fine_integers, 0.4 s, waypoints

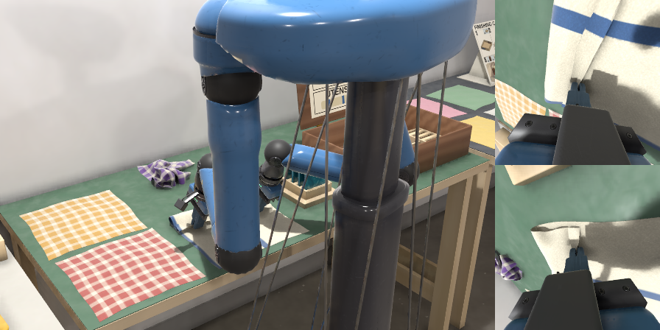R 322 -146 820, 40 -9 -91, -89 21 -41, 2. L 394 29 821, 39 -9 -92, -89 21 -40, 2. Base. Camera -680 1035 1678, 60 -68 -42, -75 -66 -1
32212,-14634,82049,-17686,22226,-4693,219,39388,2889,82065,-17698,22286,-4687,206,0,0,0

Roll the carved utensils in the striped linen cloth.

31881,-14579,82287,-17666,22201,-4716,2419,39110,2939,82334,-17683,22234,-4786,2406,20,1,2
